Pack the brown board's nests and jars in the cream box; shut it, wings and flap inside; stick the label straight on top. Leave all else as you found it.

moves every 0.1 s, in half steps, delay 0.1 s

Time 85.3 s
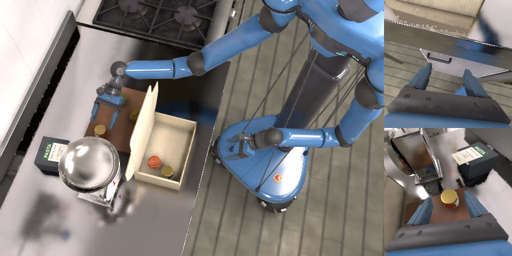C564 R425874433469557424407500538077e522843491 L558902420433574504513508599076e676870428

R495514490
R488532479500500500495
R486542474
R486546474
R488542474
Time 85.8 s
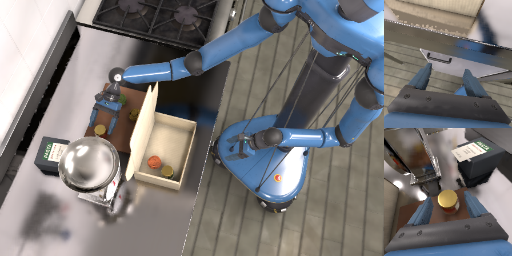C564 R422882428469557424407500537072e518837488 L558902420433574504513508599076e676870428

R492530480500500500495
R497514490
R499504497500500500496
hold
R499498502500500500495
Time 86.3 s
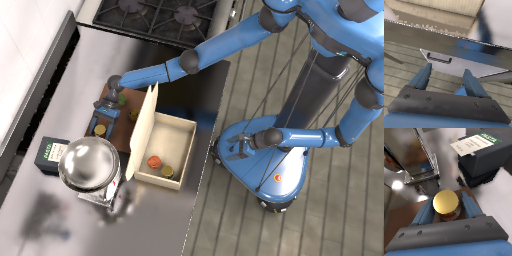C564 R421887425469557424407500537063e514832486 L558902420433574504513508599076e676870428

hold
R500500500500500500495
hold
R500500500500500500495
hold
R500496500
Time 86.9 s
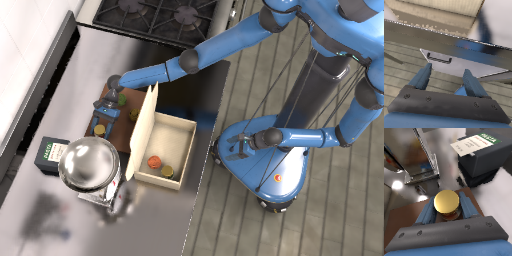C564 R421887425469557424407500537053e514832486 L558902420433574504513508599076e676870428

R502484501
R500468500
R502466501
R502470501
R502482501
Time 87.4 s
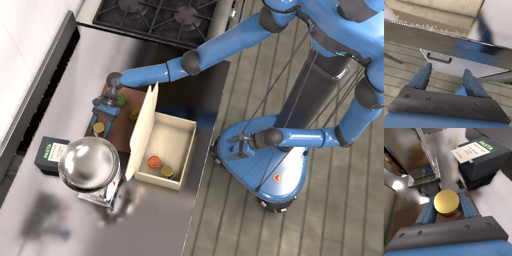C564 R421880425469557424407500537053e516835487 L558902420433574504513508599076e676870428

hold
hold
hold
R505480510499504502500
R510460525497508501500
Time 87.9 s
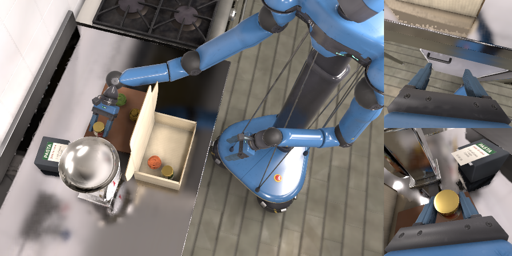C564 R421878426468557424408500538053e518837487 L558902420433574504513507599076e676870428

R522450546497512501500
R530444564495516502500
R536444577493518502500
R538442582493518502500
R543444581494516504500
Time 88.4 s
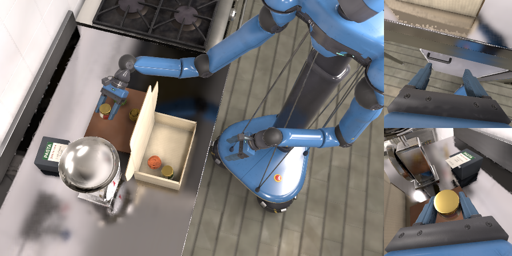C564 R429863444456553428415500552053e532852496 L558902420433574504514507599076e676870428

R545446580494514504500
R550446580494512504500
R553448577494508504500
R561452573492502504500
R566454571492498505500
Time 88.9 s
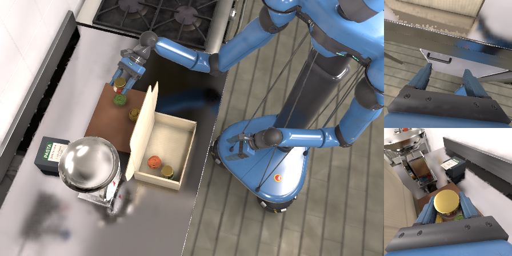C564 R444849466447547430420500560053e545861504 L558902420433574504514507599076e676870428

R572456564492492505500
R581460557492484504500
R592468546492478504500
R601474532494474504500
R608486507495468502500
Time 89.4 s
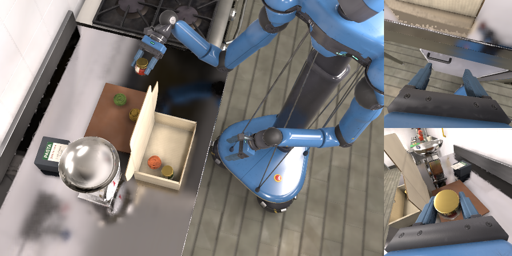C564 R468839480456540420412500548053e555865511 L558902420433574504514508599076e676870428

R609498482496464501500
R600512458497462501500
R588524438502464501500
R571532421505468498500
R553538411507474498500
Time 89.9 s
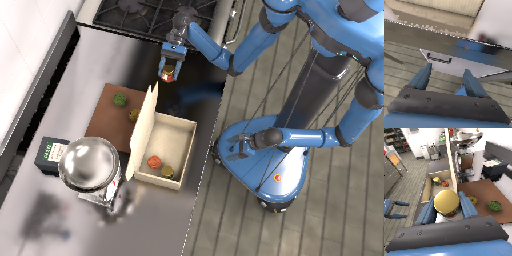C564 R494844467483540410402500519053e566868507 L558902420433574504513508599076e676870428

R538542405509478499500
R526544403509482499500
R516546404511484500500
R509546403513486500500
R503546403513488500500
